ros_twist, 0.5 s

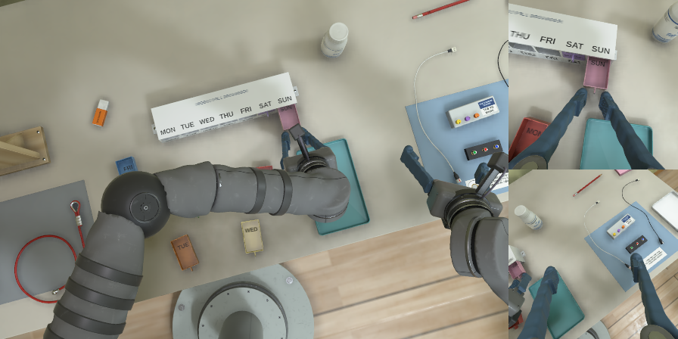R 562 -317 210, 57 -4 -82, -7 -100 0, 124. L 601 -48 31, 53 23 -82, 41 -91 0, 22. Camera 410 4 1064, 10 3 -99, 16 -99 -1

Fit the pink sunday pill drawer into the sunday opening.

right_twist: {linear: {x: 0.000, y: 0.000, z: 0.000}, angular: {x: 0.00, y: 0.00, z: 0.00}}
right_gripper: {position: 0.124}
left_twist: {linear: {x: 0.031, y: 0.014, z: 0.000}, angular: {x: 0.00, y: 0.00, z: 0.00}}
left_gripper: {position: 0.012}
